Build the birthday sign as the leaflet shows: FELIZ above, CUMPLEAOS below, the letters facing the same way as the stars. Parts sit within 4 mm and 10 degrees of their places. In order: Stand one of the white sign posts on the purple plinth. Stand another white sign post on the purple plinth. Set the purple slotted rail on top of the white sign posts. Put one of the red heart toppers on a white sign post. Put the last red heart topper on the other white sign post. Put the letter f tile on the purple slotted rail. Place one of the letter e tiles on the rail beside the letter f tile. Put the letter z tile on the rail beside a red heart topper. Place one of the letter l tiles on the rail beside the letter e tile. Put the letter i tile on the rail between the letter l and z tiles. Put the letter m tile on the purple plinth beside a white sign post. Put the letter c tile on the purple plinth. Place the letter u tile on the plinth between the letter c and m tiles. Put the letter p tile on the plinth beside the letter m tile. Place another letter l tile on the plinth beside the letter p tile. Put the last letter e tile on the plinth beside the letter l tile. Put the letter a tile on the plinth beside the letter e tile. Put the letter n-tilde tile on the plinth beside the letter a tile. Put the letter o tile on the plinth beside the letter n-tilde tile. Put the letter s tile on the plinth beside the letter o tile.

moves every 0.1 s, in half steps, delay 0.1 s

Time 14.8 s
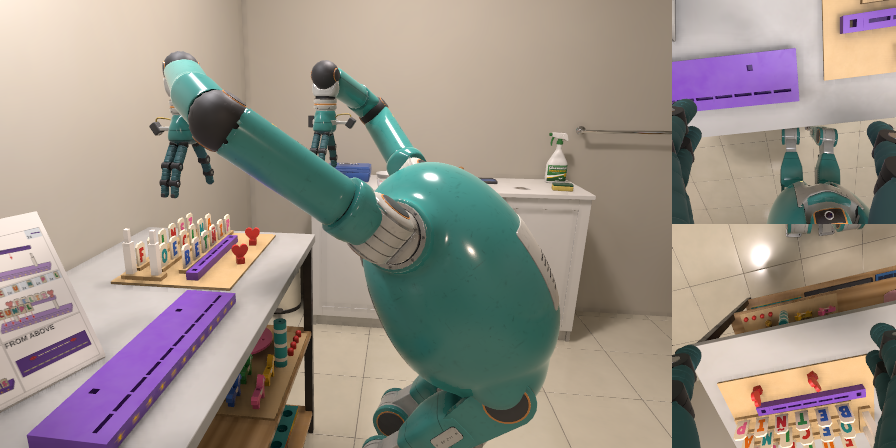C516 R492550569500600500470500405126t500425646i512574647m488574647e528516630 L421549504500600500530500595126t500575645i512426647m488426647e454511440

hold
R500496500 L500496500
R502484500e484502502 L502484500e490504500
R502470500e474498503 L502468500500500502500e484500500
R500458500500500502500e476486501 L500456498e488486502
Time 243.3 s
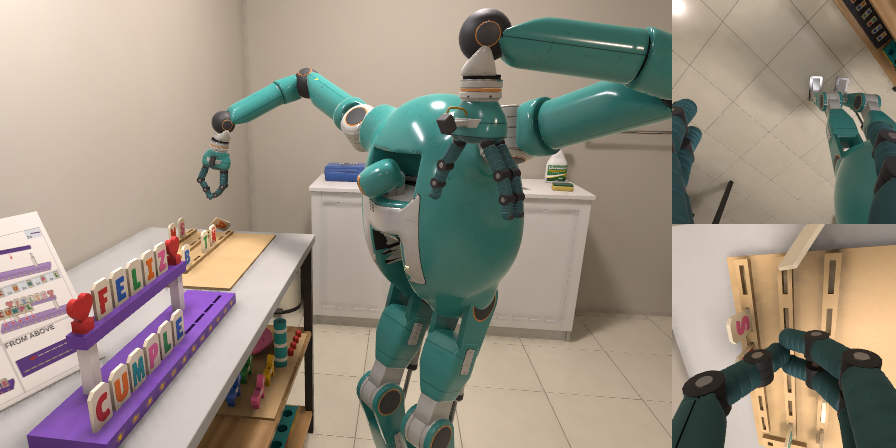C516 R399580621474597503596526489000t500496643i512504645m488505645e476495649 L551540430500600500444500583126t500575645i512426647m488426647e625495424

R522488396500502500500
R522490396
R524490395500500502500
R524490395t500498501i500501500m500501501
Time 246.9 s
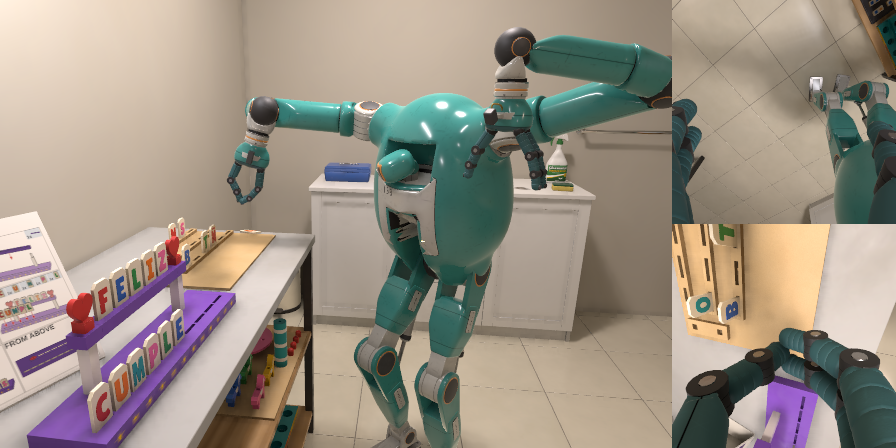C516 R439569564471596499596529503000t500496645i512505646m488505646e445516640 L583540488500600500431500573126t500575645i512426647m488426647e658495497

B449460525
B450461525
B450461525
B452462524
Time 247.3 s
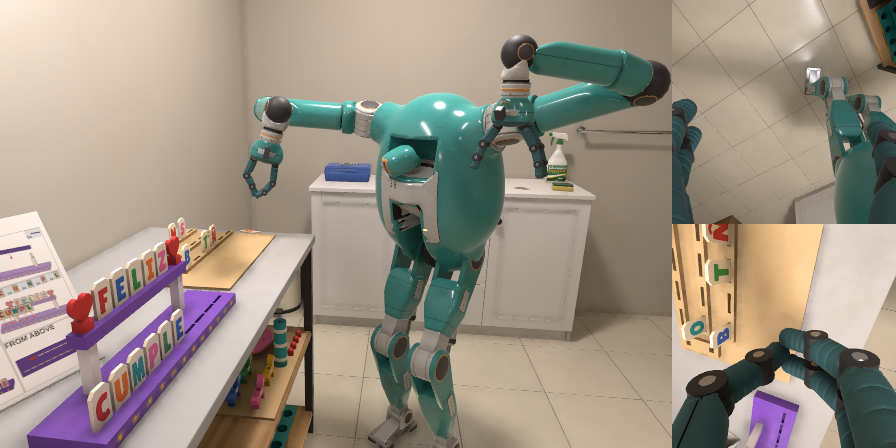C516 R446569582471596497595529511000t500496645i512505646m488505646e445516658 L595540517500600500426500567126t500575645i512426647m488426647e669495532

B453463523
B456466522
B458468520
B462470519
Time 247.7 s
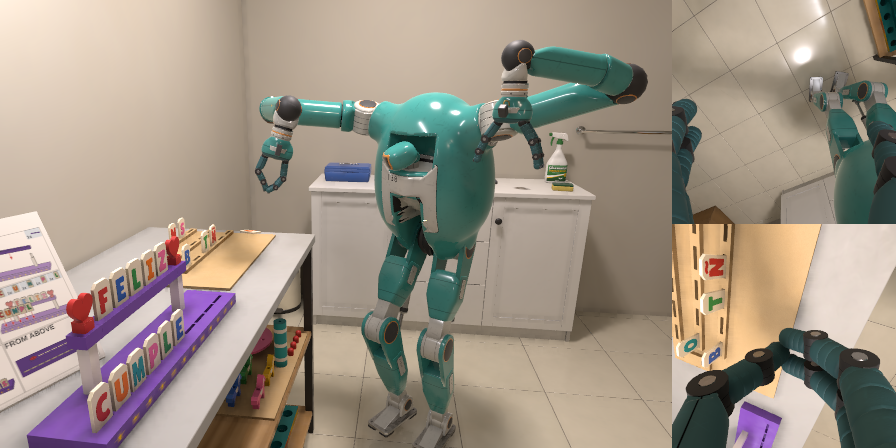C516 R450569598472596495594529517000t500496645i512505646m488505646e445516674 L604540545500600500421500562126t500575645i512426647m488426647e677495563

B465473517
B469476515
B473479513
B477483511
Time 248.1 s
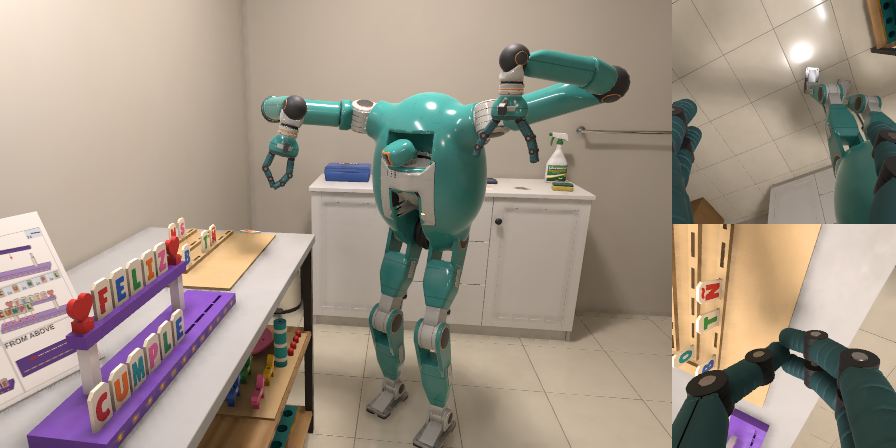C516 R453569611472596493593529522000t500496645i512505646m488505646e444516686 L609540565500600500418500558126t500575645i512426647m488426647e681495585

B482487509
B487490506
B493494504
hold
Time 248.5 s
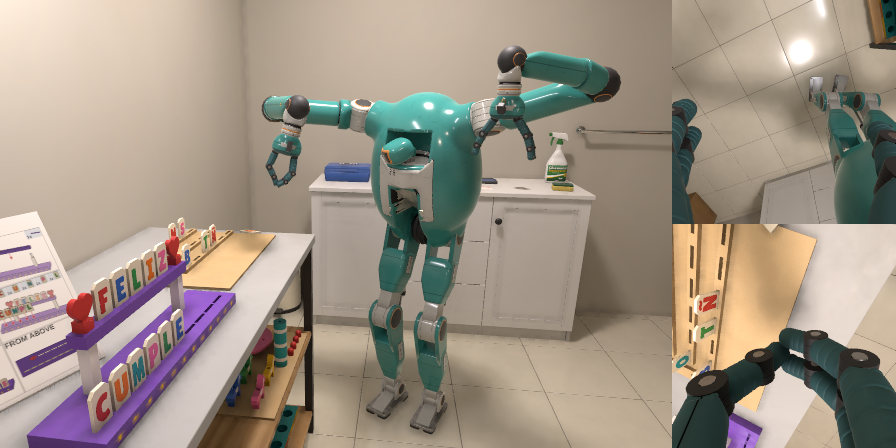C516 R454569617472596493593529524000t500496645i512505646m488505646e443516690 L612540574500600500417500556126t500575645i512426647m488426647e682495595

hold
hold
hold
hold
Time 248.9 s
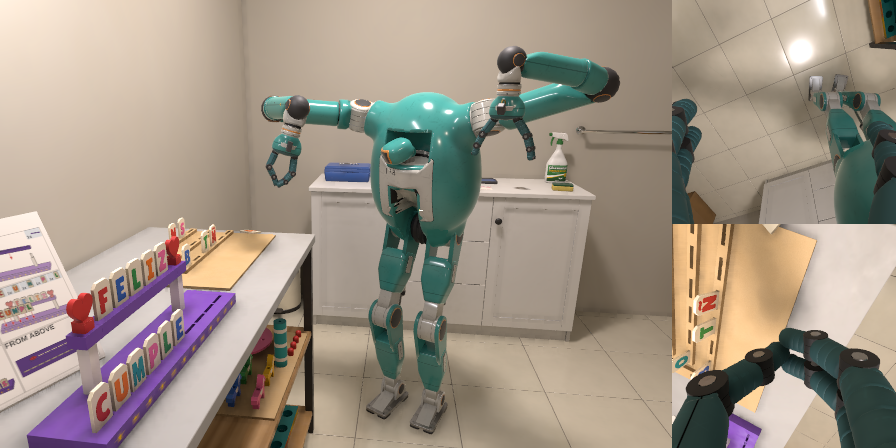C516 R454569616472596493593529524000t500496645i512505646m488505646e443516690 L612540574500600501417500556126t500575645i512426647m488426647e682495595

hold
hold
hold
Rt500497501i500503501m500503501
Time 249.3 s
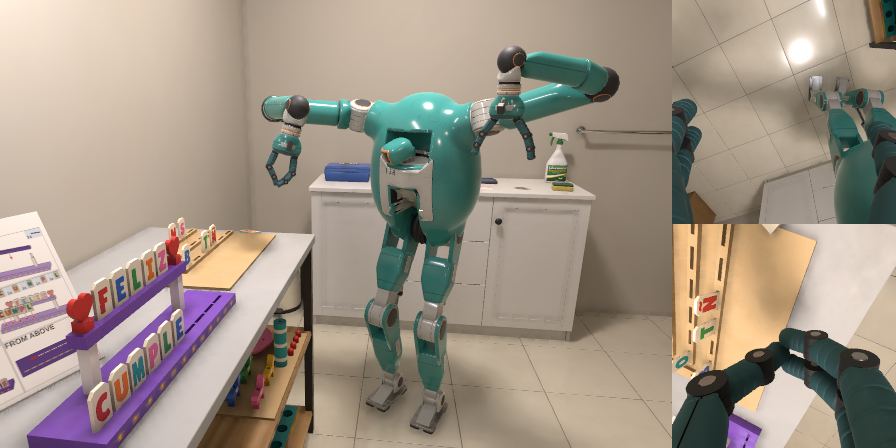C516 R454569616472596493593529524000t500496645i512505646m488505646e443516690 L612540574500600500417500556126t500575645i512426647m488426647e682495595

Rt500480507i500518505m500521506
Rt500454507i500543506m500545506
Rt500446503i500550503m500552502
Rt500454496i500549496m500549495
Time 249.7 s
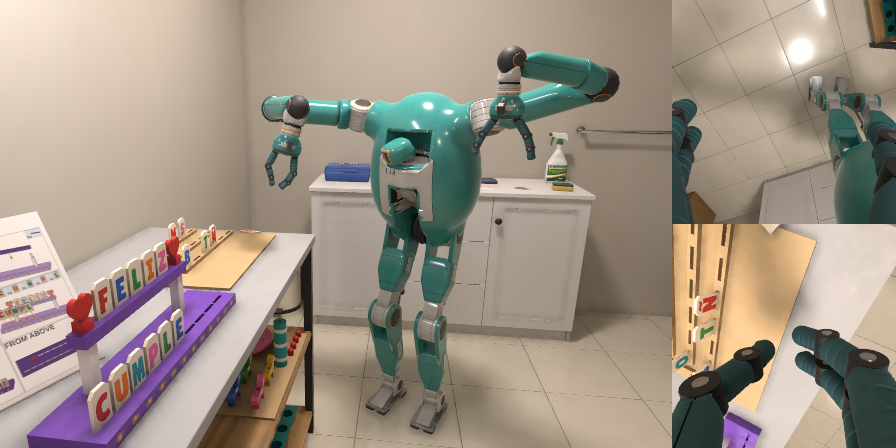C516 R454569617472596493593529524051t500465653i512532653m488534653e443516690 L612540574500600500417500556126t500575645i512426647m488426647e682495595

Rt500472494
Rt500484495i500519495
Rt500491497
Rt500497498i500503498
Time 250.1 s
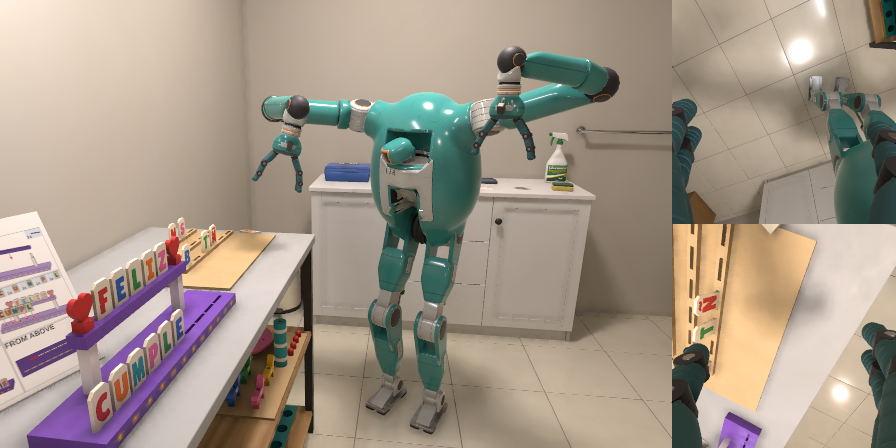C516 R454569617472596493593529524126t500427647i512572648m488572647e443516690 L612540574500600500417500556126t500575645i512426647m488426647e682495595

R493504507500496500500t500508499i500492499m500492499
R482512519500490498500t500511499i500489499m500489499
R469522533501482496500t500512499i500489499m500490499
R461530544501476494500t500509500i500489500m500489500
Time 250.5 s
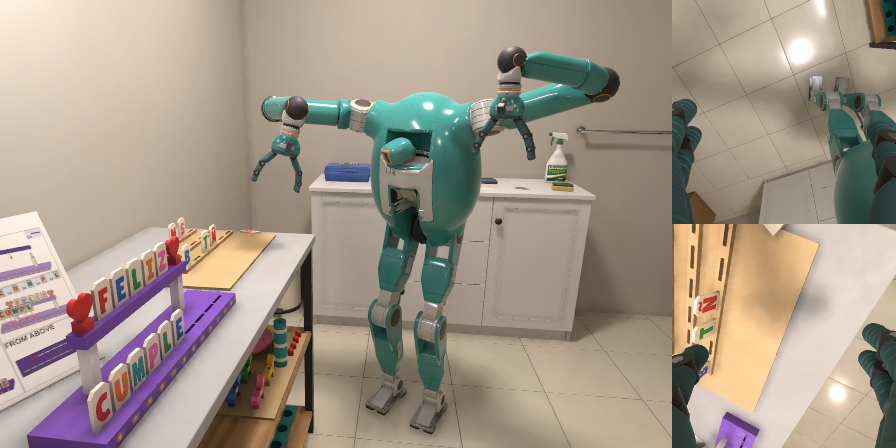C516 R451572620474596491591527531108t500437645i512562646m488562647e442517696 L612540574500600500417500556126t500575645i512426647m488426647e682495595

R457534547501472494500t500507500i500487500m500488500
R455534546501472494500t500505500i500487500m500488500
R455532546501472494500t500505500i500488499m500489500
R454532548501472494500t500506500i500488493m500488495
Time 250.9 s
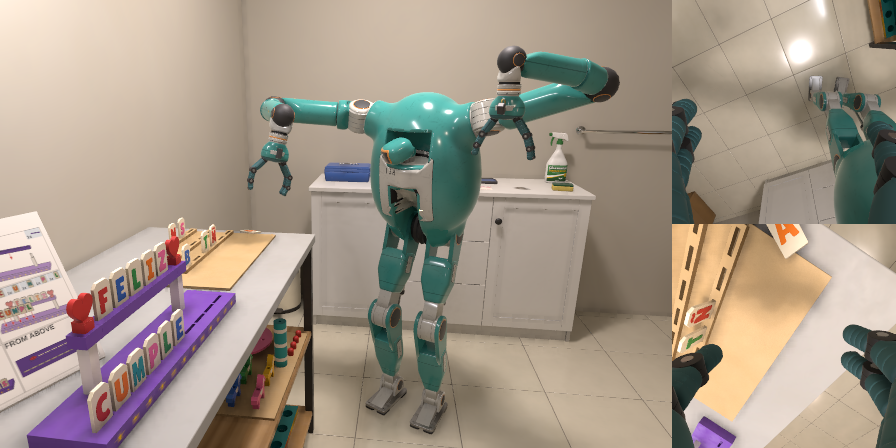C516 R442578629480597488585524547088t500444646i512549646m488550647e442517712 L612540574500600500417500556126t500575645i512426647m488426647e682495595

R456534549501474494500t500508500i500487488m500488491
R456534549501474494500t500509500i500491489m500488486
R457532547501472494500t500510495m500496493
R455532546501472494500t500509492i500498496m500497494
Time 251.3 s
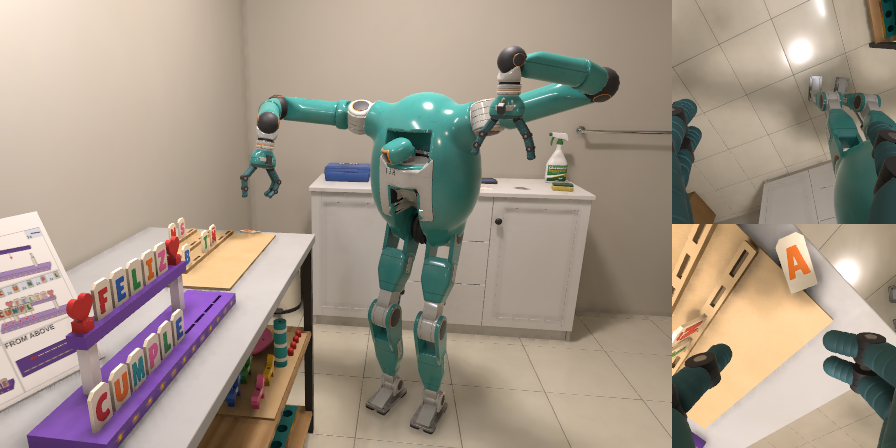C516 R433585639487598485574519564064t500453646i512534635m488534635e443516723 L612540574500600500417500556126t500575645i512426647m488426647e682495595

R457536547501472494500t500509489i500499497m500499497
R457538545501472494500t500505493
R463540536501476494500t500503494
R473544525501484496500t500503496
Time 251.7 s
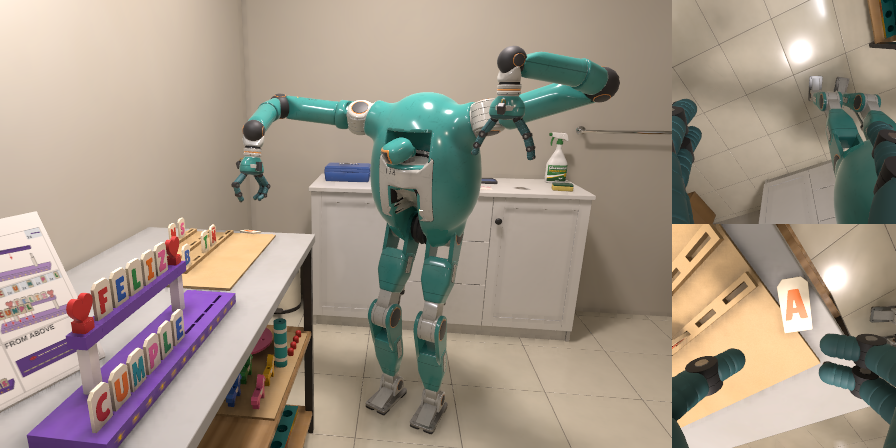C516 R424593649495599484561516578051t500464635i512532631m488532632e445516729 L612540574500600500417500556126t500575645i512426647m488426647e682495595

R483546513500490498500t500502500i500499499m500499499
R489544504t500503502i500497499m500497499
R494542499t500501498i500500501m500501500e496516489
R497538495i500501501m500501501e496512487
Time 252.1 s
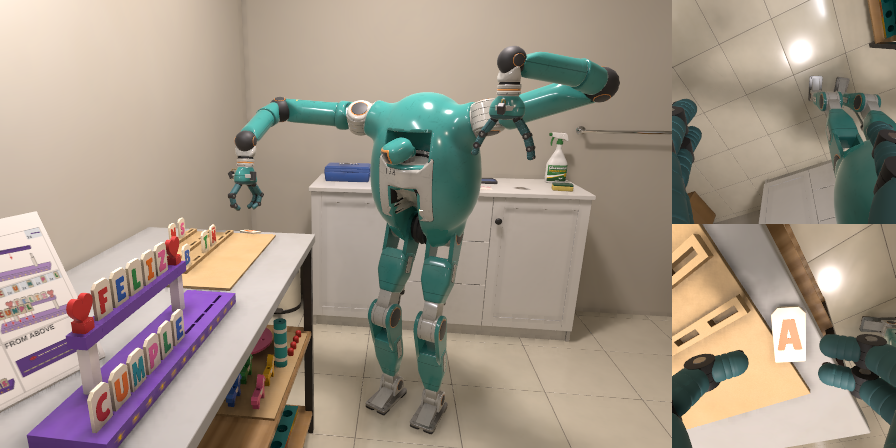C516 R420603652497599484556515582047t500467633i512531631m488531631e444520727 L612540574500600500417500556126t500575645i512426647m488426647e682495595

R499524496m500501500
R500510498
hold
hold
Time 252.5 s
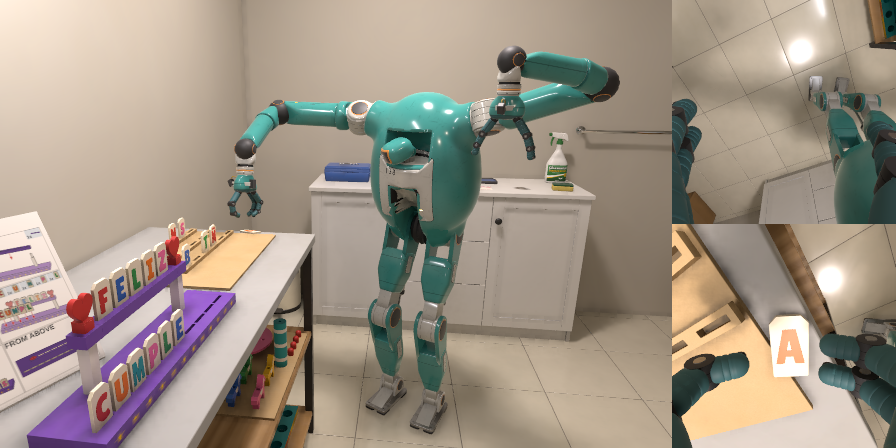C516 R420607651497599484556515582048t500467630i512532631m488532631e444521726 L612540574500600500417500556126t500575645i512426647m488426647e682495595

R502514498
R505528495500500498500
R505536493
R505536493500498498500
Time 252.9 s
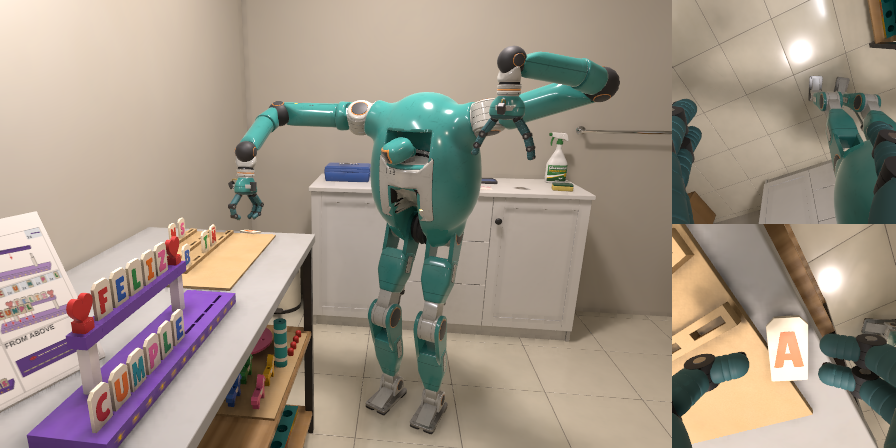C516 R421611650498599484556514582048t500467630i512532631m488532631e443524724 L612540574500600500417500556126t500575645i512426647m488426647e682495595

R505532495
R501524494
R499520496
R500520498
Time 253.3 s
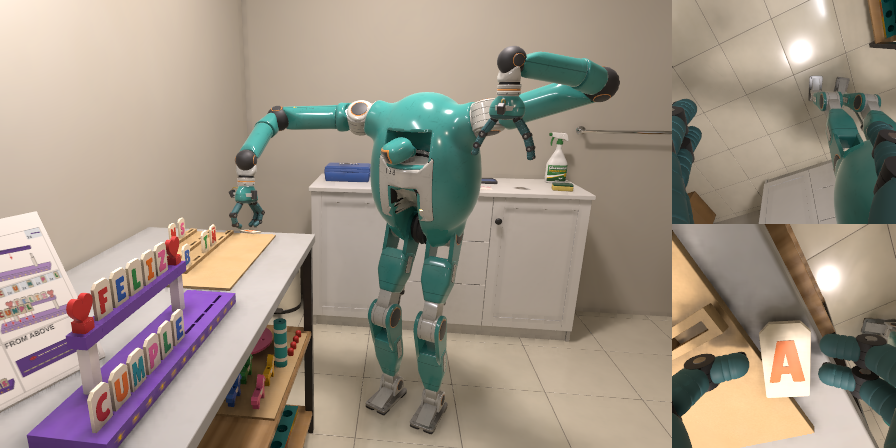C516 R421617649499599484555514582048t500467630i512532631m488532631e443528722 L612540574500600500417500556126t500575645i512426647m488426647e682495595

R500512498
hold
R500500500
hold
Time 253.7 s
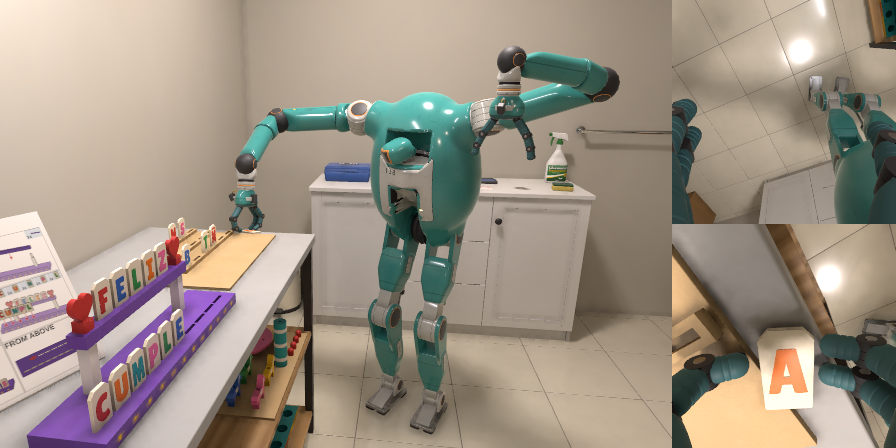C516 R421620649499599484555514582048t500467630i512532631m488532631e443529722 L612540574500600500417500556126t500575645i512426647m488426647e682495595

R500500500
hold
Rt500504499i500495499m500495499
hold
Rm500495500
Rt500506500i500495500m500495500
Ri500495500m500495500
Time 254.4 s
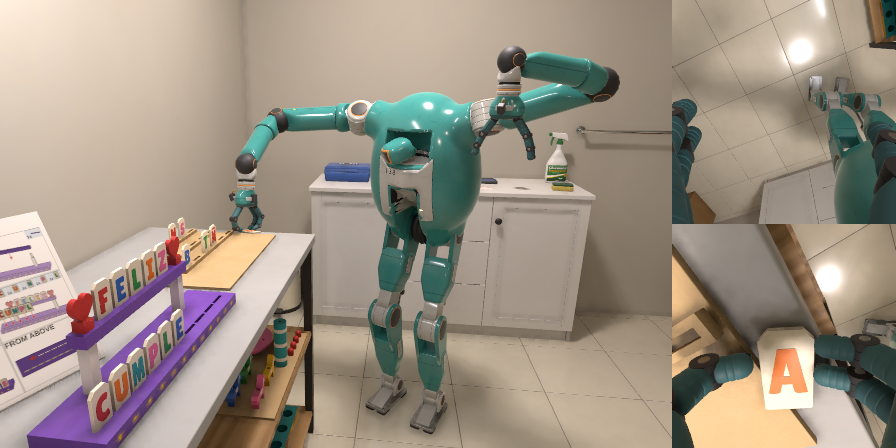C516 R421620649499599484555514582039t500471629i512528631m488527630e443529722 L612540574500600500417500556126t500575645i512426647m488426647e682495595

Ri500495500m500495500
Rt500498500i500495500m500500501
Rt500500499i500499499m500499499
Rt500502499i500499499m500498499
Rt500503499
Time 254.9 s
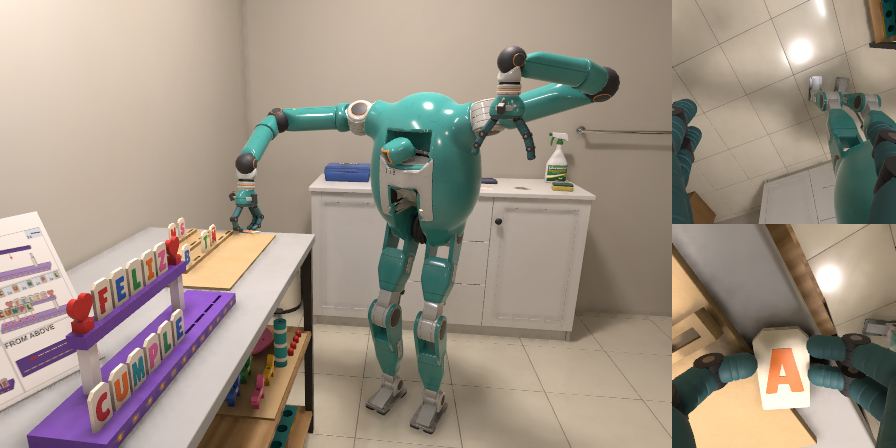C516 R421620649499599484555514582033t500473629i512524630m488524630e443529722 L612540574500600500417500556126t500575645i512426647m488426647e682495595

R500498500t500504499i500498500m500497500
R500494500m500497499
R500488500i500497499
R500484500m500496499
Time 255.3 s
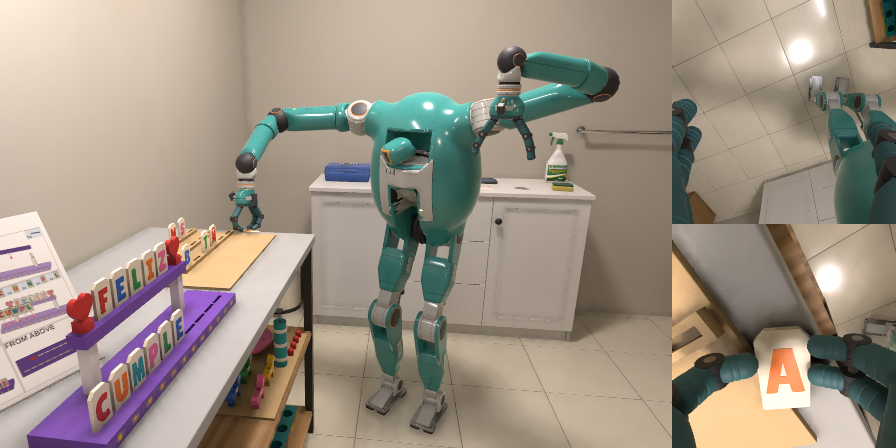C516 R421618649499599484555514582033t500473630i512524631m488524631e443528722 L612540574500600500417500556126t500575645i512426647m488426647e682495595

R500482500
R500480500
R500476500
R500470500
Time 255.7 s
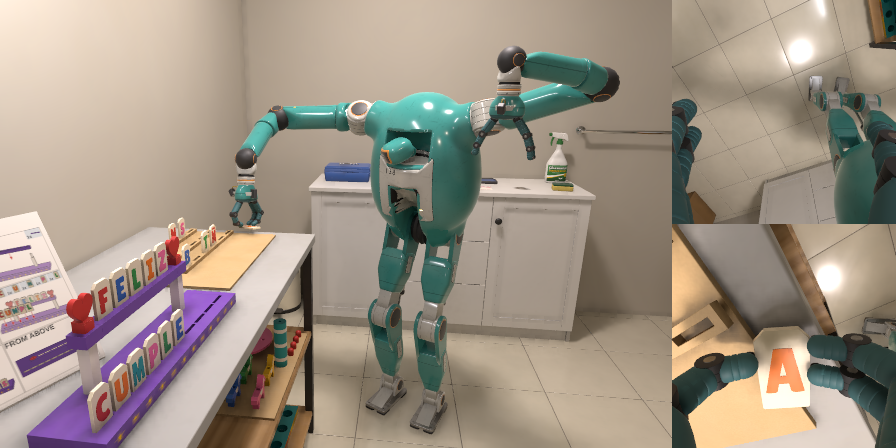C516 R421614649499599484555514582033t500473630i512524631m488524631e443526723 L612540574500600500417500556126t500575645i512426647m488426647e682495595

R500468500
R500468500
R500476500
R500488500
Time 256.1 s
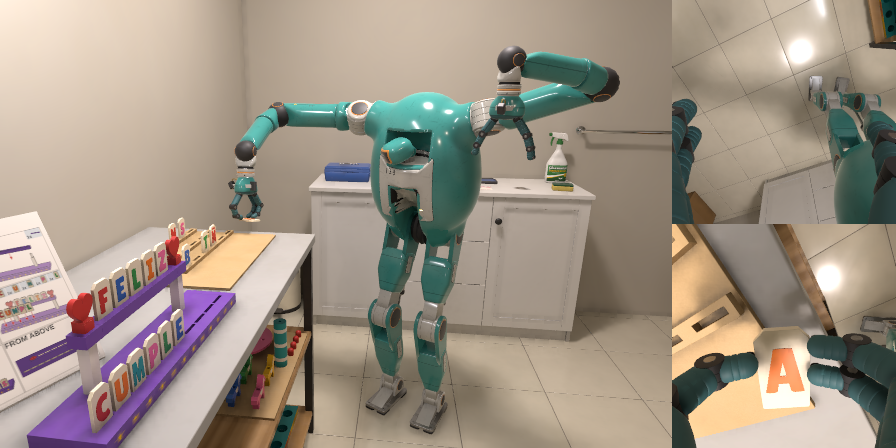C516 R421607649499599484555514582033t500473630i512524631m488524631e443523725 L612540574500600500417500556126t500575645i512426647m488426647e682495595

hold
hold
R504496489502494513500
R506490477503490525500
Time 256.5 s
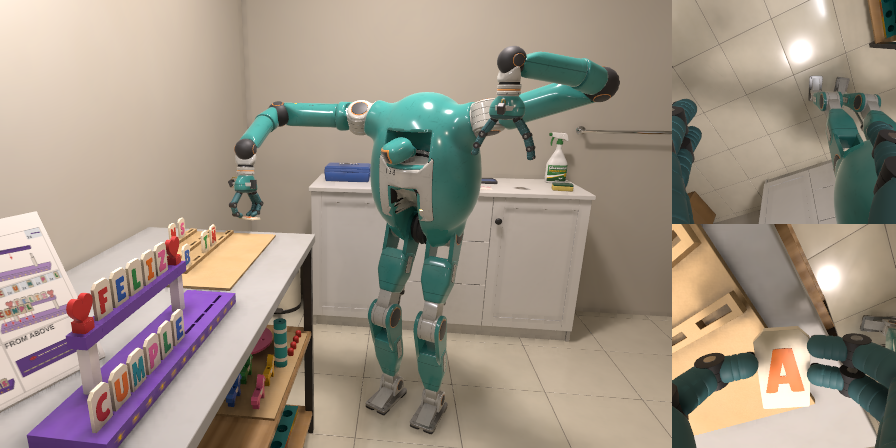C516 R422607648496599485553515583033t500473630i512524631m488524631e443522724 L611540574500600500417500556126t500575645i512426647m488426647e682495595

R509488471504488531500
R509486471504488533500
R509488471504486533500
R510488469504486533500
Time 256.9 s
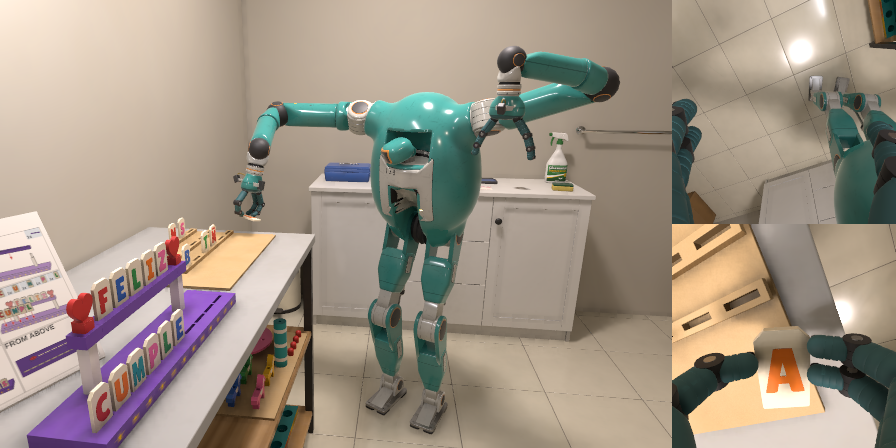C516 R423604642474595486540524588033t500473630i512524631m488524631e442523720 L612540574500600500417500556126t500575645i512426647m488426647e682495595

R510488469504488533500
R510488469504488533500
R507490471506486534500
R507490471504486533500
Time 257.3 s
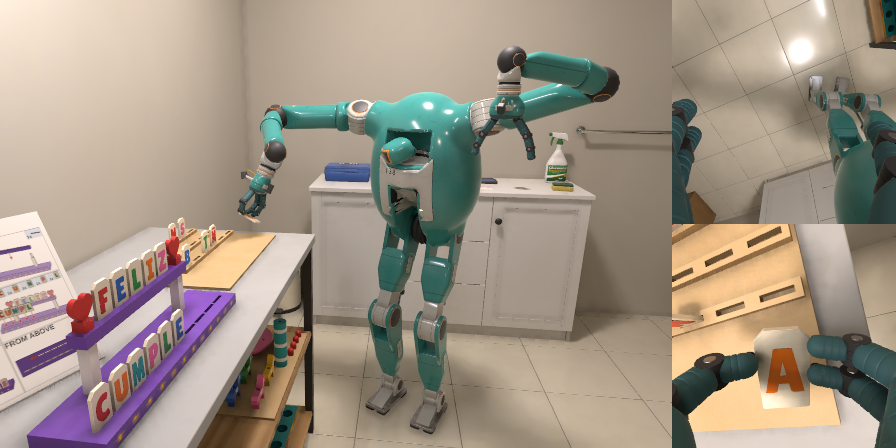C516 R425601635452587485524529593033t500473630i512524631m488524631e442526714 L612540574500600500417500556126t500575645i512426647m488426647e682495595

R509490471504486533500
R511492472504486533500
R510494469504488533500
R508496469504488533500
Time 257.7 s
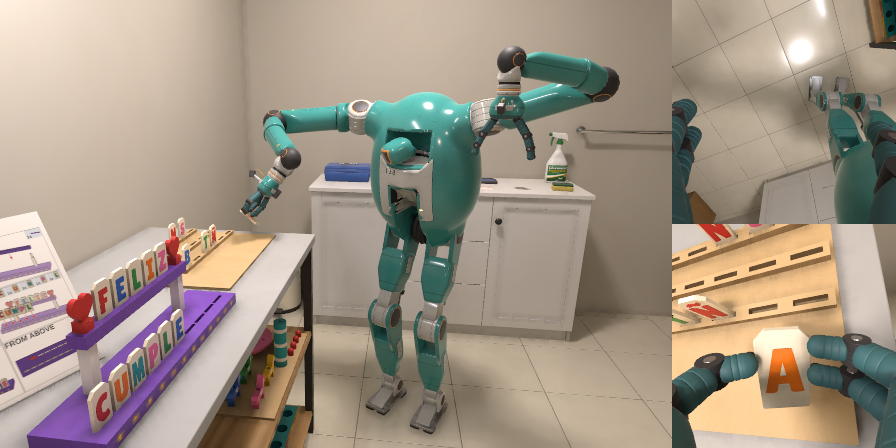C516 R426599629434573481507531595033t500473630i512524631m488524631e442531706 L612540574500600500417500556126t500575645i512426647m488426647e682495595

R508496467504486533500
R510496467504486533500
R510498469504488531500
R510498467504488531500
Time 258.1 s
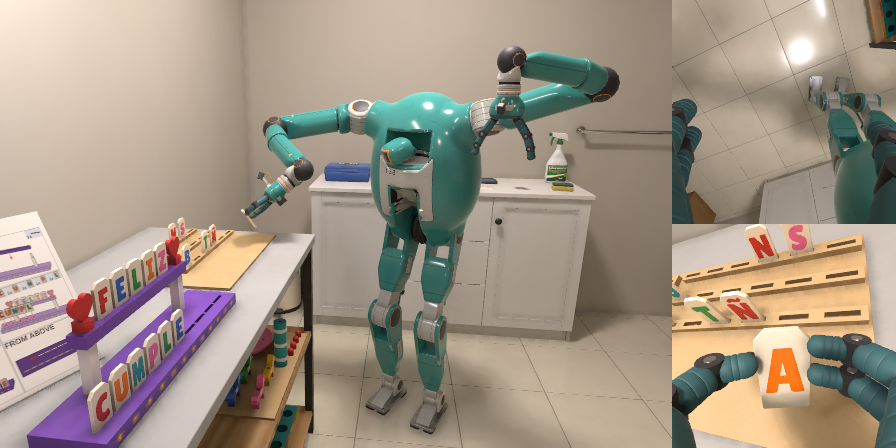C516 R428598622421556476490527596033t500473630i512524631m488524631e443537697 L612540574500600500417500556126t500575645i512426647m488426647e682495595

R509500465504486533500
R509500465504486533500
R510502467504486533500
R510504467504486533500
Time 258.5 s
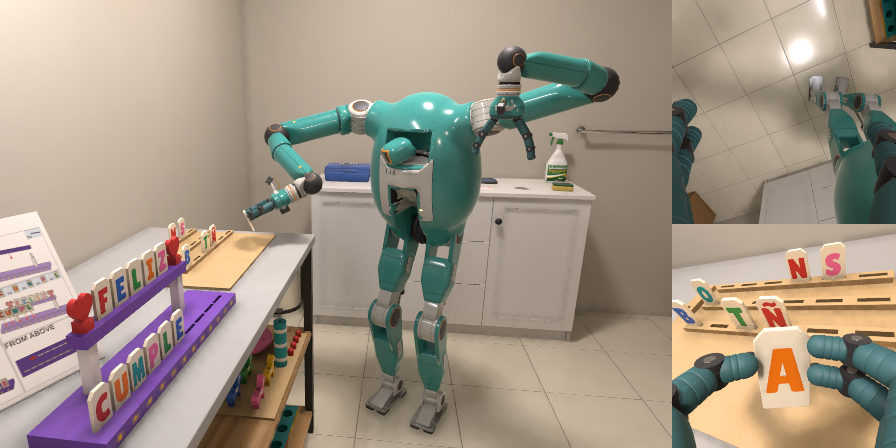C516 R430597614412536468474520594033t500473630i512524631m488524631e446542689 L612540574500600500417500556126t500575645i512426647m488426647e682495595

R508506467504488533500
R509506465504488533500
R509506465504486533500
R508506467504486531500
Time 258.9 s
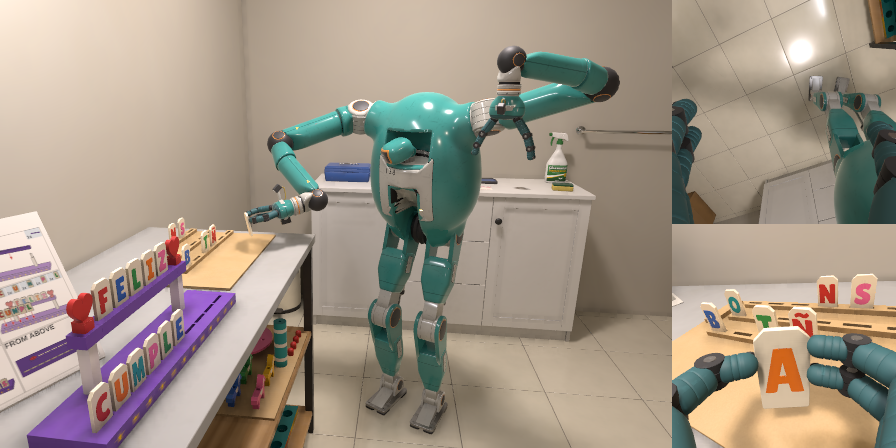C516 R431598606409514460461509592033t500473630i512524631m488524631e450548681 L612540574500600500417500556126t500575645i512426647m488426647e682495595

R507512473503488527500
R506518477502492521500
R502526488502496511500
R501526496
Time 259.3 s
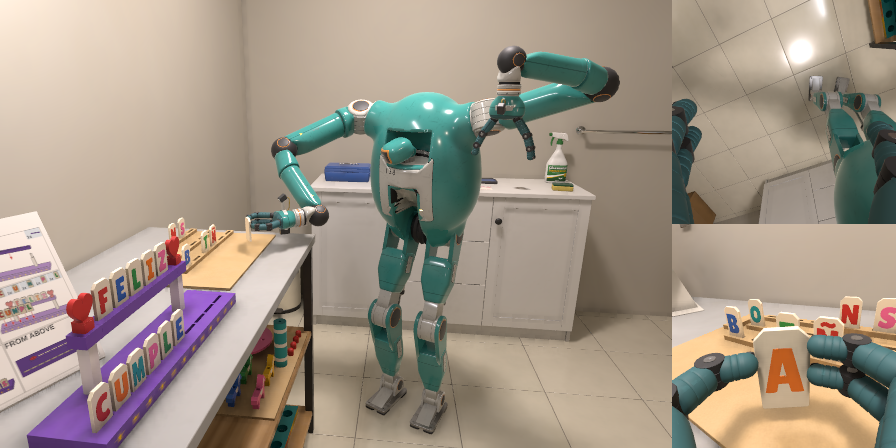C516 R433602601411501455455501589033t500473630i512524631m488524631e453553676 L612540574500600500417500556126t500575645i512426647m488426647e682495595

R500518500
hold
Ri500498500m500496498
hold
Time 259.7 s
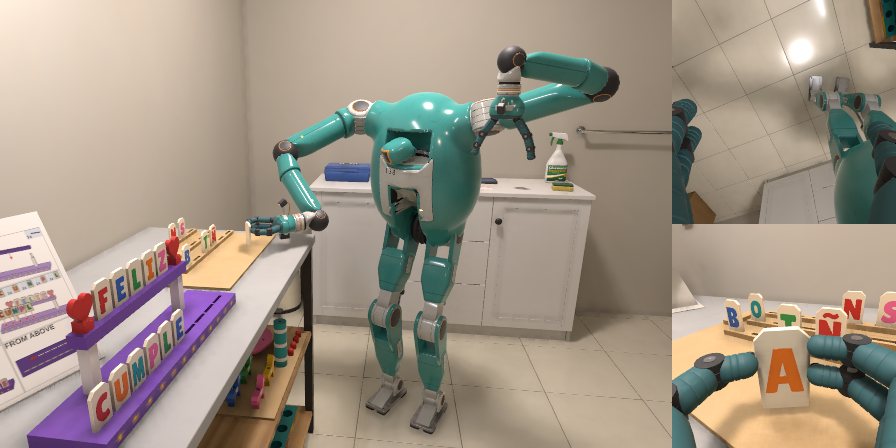C516 R433604601411501454454501589033t500473630i512524631m488524631e454554675 L612540574500600500417500556126t500575645i512426647m488426647e682495595

hold
R500506500
R500514500
R502516500
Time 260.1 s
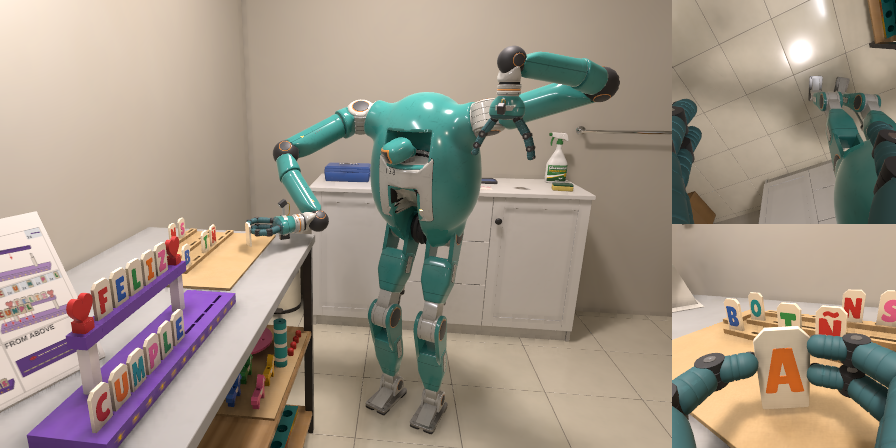C516 R433606601411502454454501589033t500473630i512524631m488524631e455555675 L612540574500600500417500556126t500575645i512426647m488426647e682495595

R500510500
R500508500
R500508500
hold
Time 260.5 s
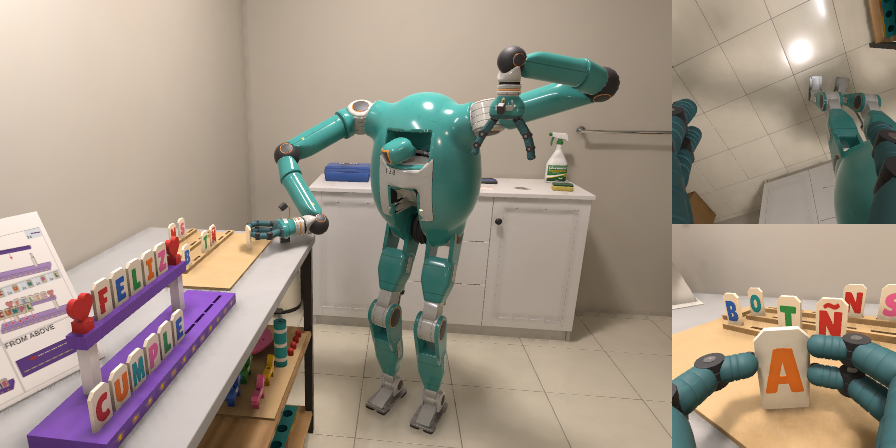C516 R433607601411501454454501589033t500473630i512524631m488524631e455557675 L612540574500600500417500556126t500575645i512426647m488426647e682495595

hold
Rt500503499m500497498
Rt500501500i500499500m500499500
Rt500499500i500501500m500501500
Rt500498500i500503500m500502500
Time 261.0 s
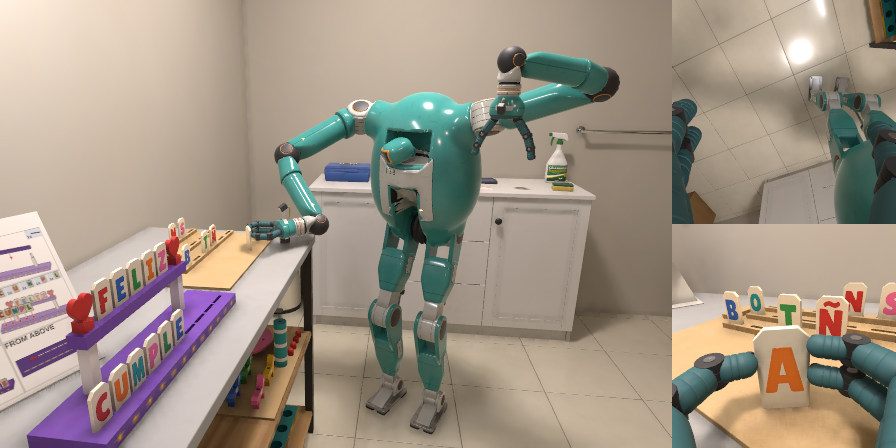C516 R433608601411502454454501589033t500473630i512523631m488524631e455557675 L612540574500600500417500556126t500575645i512426647m488426647e682495595

Rt500496500i500504500m500504500
Rt500492502i500511503m500510503
Rt500490506i500512506m500512506
Rt500493506m500509506
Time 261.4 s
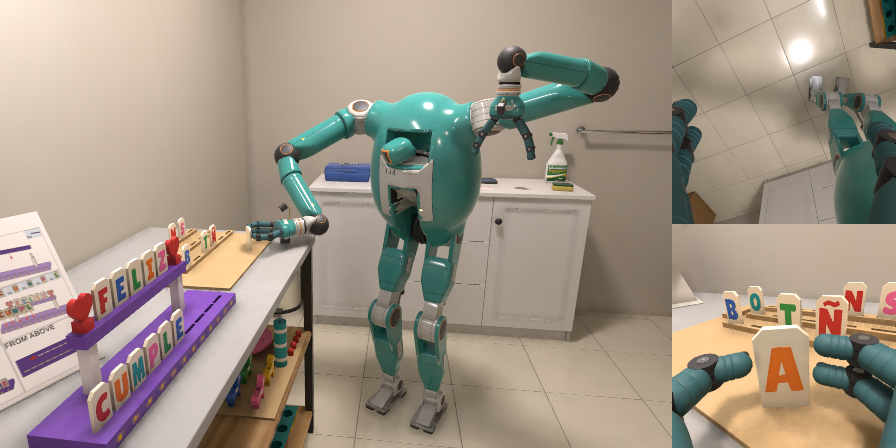C516 R433608601411502454454501589050t500466632i512533634m488533634e455557675 L612540574500600500417500556126t500575645i512426647m488426647e682495595

Ri500504503
hold
R502500502e499494496
R509500506
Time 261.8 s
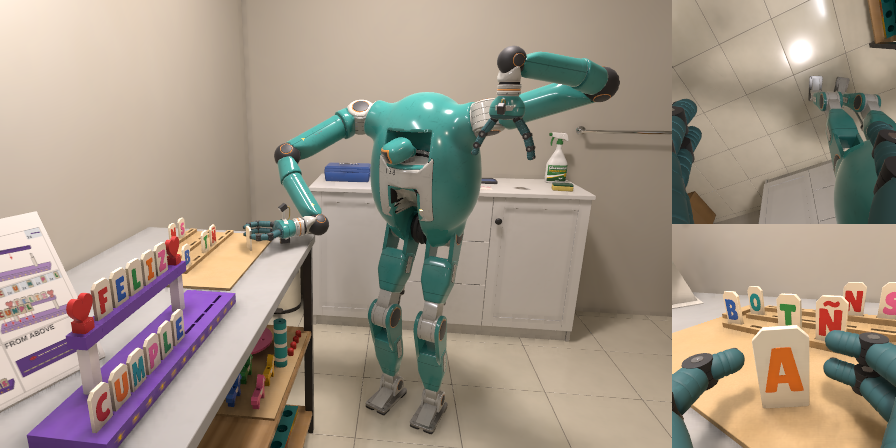C516 R433608601411502454455501589058t500462637i512537637m488537637e455556675 L612540574500600500417500556126t500575645i512426647m488426647e682495595

R519498510
R526498513
R528498513
R528494513
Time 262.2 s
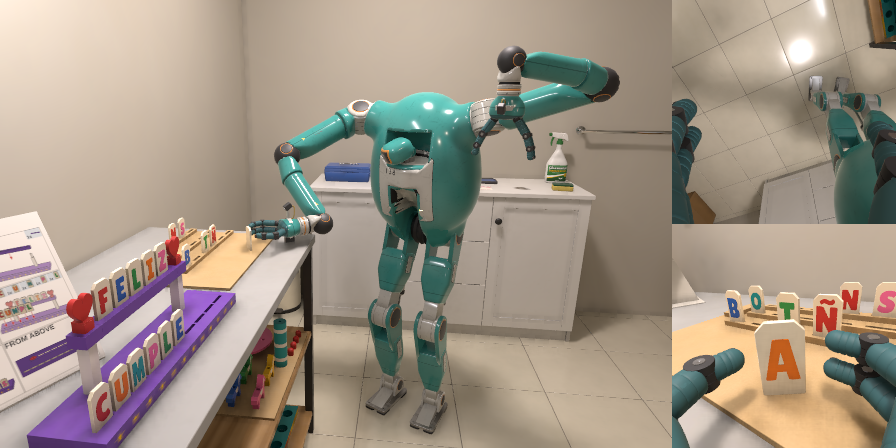C516 R438607604411502454454501589058t500462636i512537637m488537637e455557675 L612540574500600500417500556126t500575645i512426647m488426647e682495595

R524486511
R519470510
R515454509
R511444506
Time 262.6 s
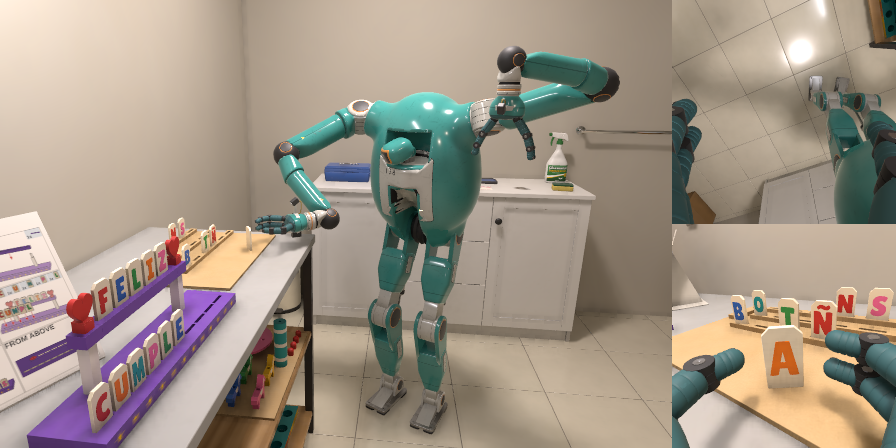C516 R442601606411502454454501589058t500462636i512537637m488537637e454554675 L612540574500600500417500556126t500575645i512426647m488426647e682495595

R509442504
R506450503
R504466503
R502482500
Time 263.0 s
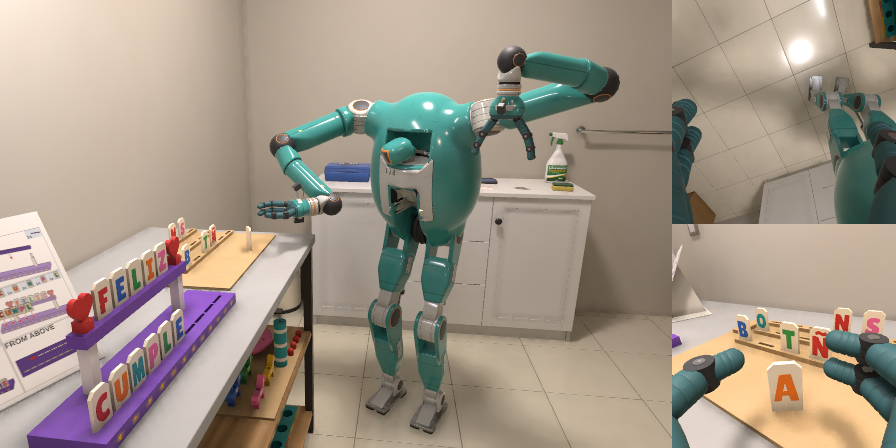C516 R444591607411502454454501589058t500462636i512537637m488537637e451548676 L612540574500600500417500556126t500575645i512426647m488426647e682495595

hold
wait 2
Rt500495504i500505504m500505504
Rt500483509i500516509m500516509
Rt500472509i500528509m500528509
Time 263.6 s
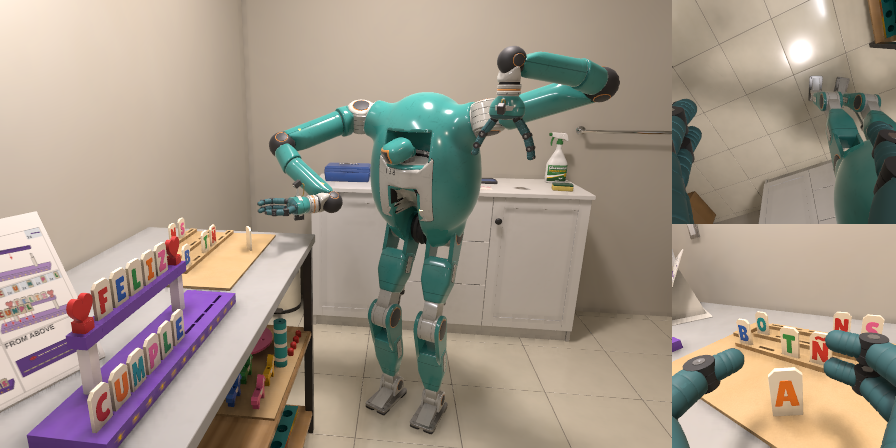C516 R444590607411501454454501589064t500459639i512541640m488541640e451547676 L612540574500600500417500556126t500575645i512426647m488426647e682495595

Rt500471505i500526505m500526505
Rt500482501
Ri500510499m500510499
Rt500496499
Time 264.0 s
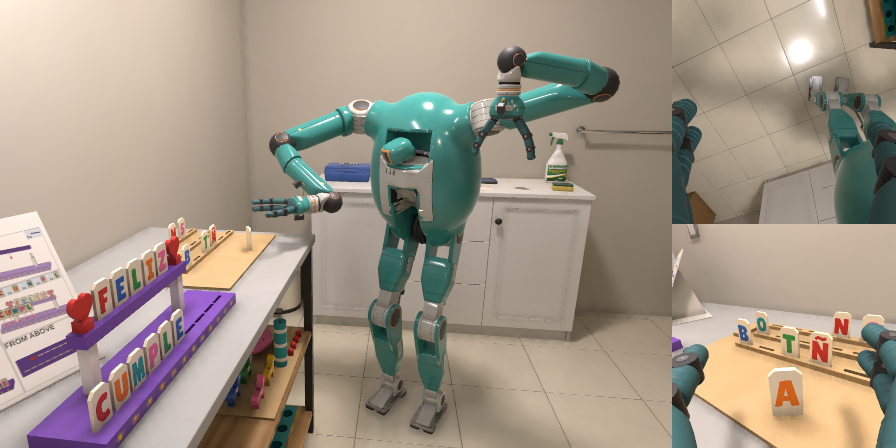C516 R444590607411501454454501589125t500428646i512570647m488570647e451547676 L612540574500600500417500556126t500575645i512426647m488426647e682495595

Ri500503500
hold
R498498500499502496500t500507500i500493500m500493500
R496496497495510485500t500513500i500488500m500487500
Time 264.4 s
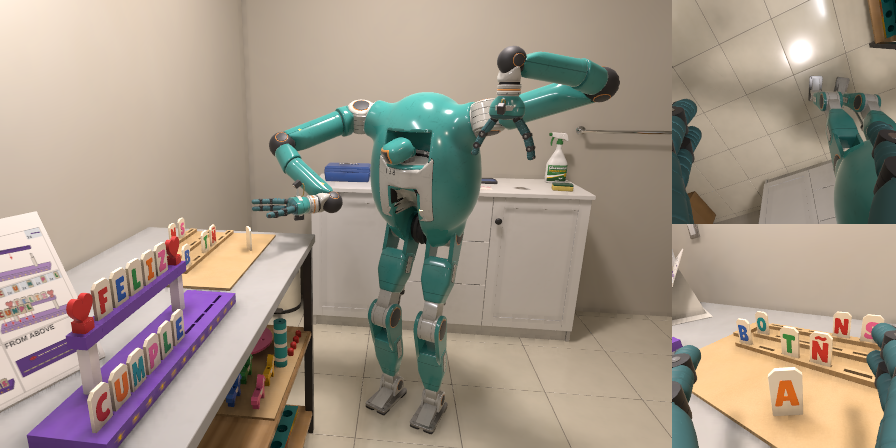C516 R444590607411502455455501589126t500425645i512574647m488574646e451547676 L612540574500600500417500556126t500575645i512426647m488426647e682495595

R495496495492518476500t500512500i500489500m500488500
R495496495491522472500t500509500i500489500m500488500
R495494495491522472500t500506500i500489500m500488500
R495494495491520472500t500505500i500489500m500488500
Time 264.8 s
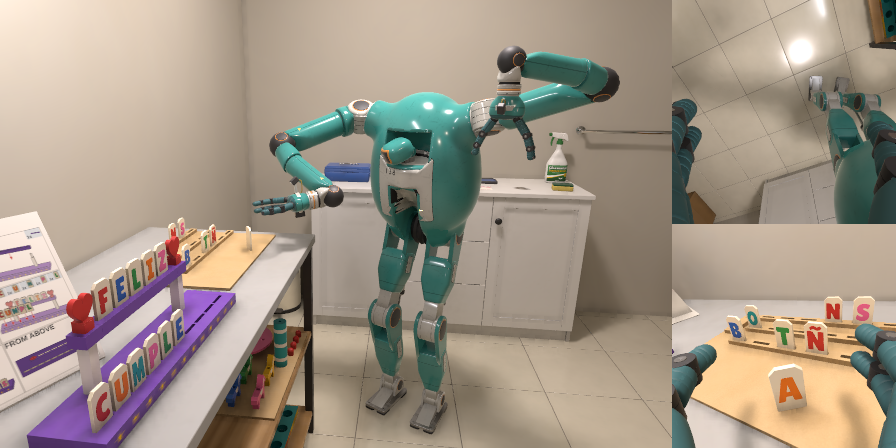C516 R443589606407516466468513594101t500440646i512559647m488558647e451548675 L612540574500600500417500556126t500575645i512426647m488426647e682495595

R493494495491520470500t500505500i500489500m500488500
R493494495491522470500t500507500i500489500m500488500
R493494495491522472500t500508500i500489500m500488500
R493496495491522472500t500509500i500488500m500488500
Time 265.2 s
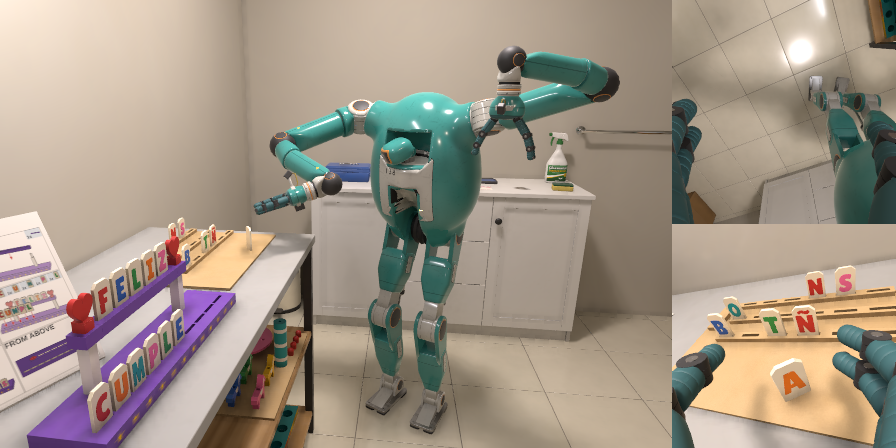C516 R441588605408534480488525596080t500447646i512545647m488543647e452548675 L612540574500600500417500556126t500575645i512426647m488426647e682495595

R493496495489520471500t500509500i500488500m500488500
R493496497489520471500t500509500i500488500m500488500
R491494496491522470500t500509500i500488500m500488500
R491494494491522470500t500511500i500488500m500488500
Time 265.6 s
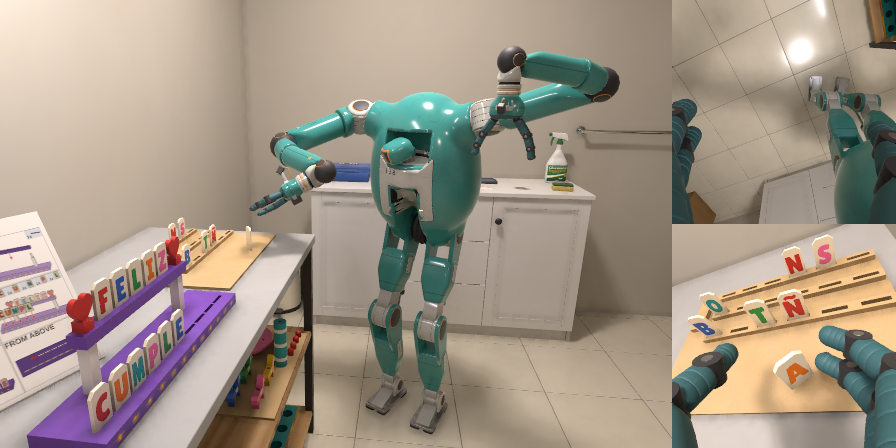C516 R440588605415552491509532594055t500458646i512531647m488529647e452548674 L612540574500600500417500556126t500575645i512426647m488426647e682495595

R493496495491520472500t500512500i500489500m500495500
R493496495491520472500t500512500i500494500m500495500
R491496494491520472500t500513500i500496500m500497500e497482495
R489496494491522472500t500502499i500497499e493470495
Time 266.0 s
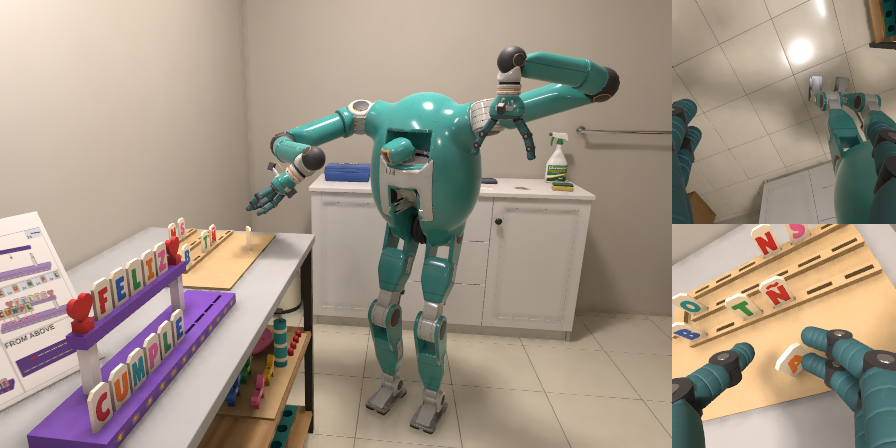C516 R438587604428569499531533589031t500472646i512520647m488520647e452546673 L612540574500600500417500556126t500575645i512426647m488426647e682495595

R489494496491522472500t500504498i500494498m500495498e493470497
R491496496491520470500t500505500i500499500m500499500e494476501
R491496496489520471500t500505500i500499500m500498500e496484501
R491498496489522471500t500505499i500498500m500498500
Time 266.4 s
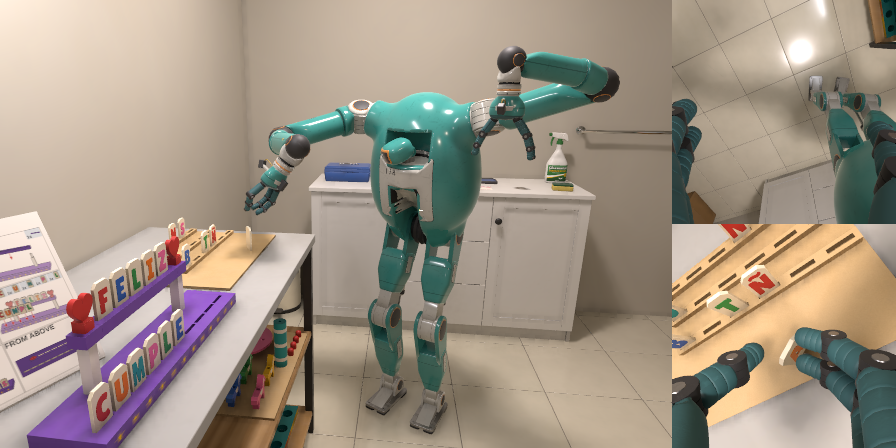C516 R436587603445583505552530580021t500478645i512517646m488517646e451541673 L612540574500600500417500556126t500575645i512426647m488426647e682495595

R491500496491522470500t500502500i500501500m500501500
R491500496491520470500
R491502496491520472500
R490504498491522472500
